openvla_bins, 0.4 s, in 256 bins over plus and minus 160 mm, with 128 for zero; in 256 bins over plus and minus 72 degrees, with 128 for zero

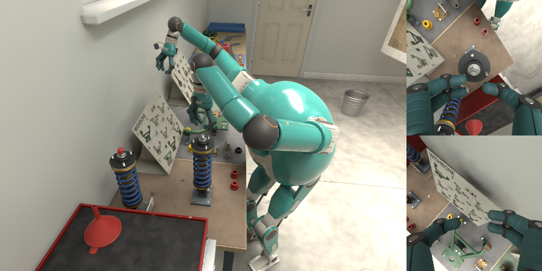R -205 -325 1290, -30 88 36, -59 -47 66, 42, tips 0 -30 129, 12 29 130, -12 29 130. L -4 -33 929, 0 81 58, 65 44 -62, 24, tips 0 21 130, 12 -20 131, -12 -19 130. Base. Camera 895, 0 -81 -58

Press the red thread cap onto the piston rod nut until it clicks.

128 128 128 128 128 128 86 128 128 128 128 128 128 128 128 128 128 127 128 128 128 128 48 128 128 128 128 128 128 128 128 128 128 128 128
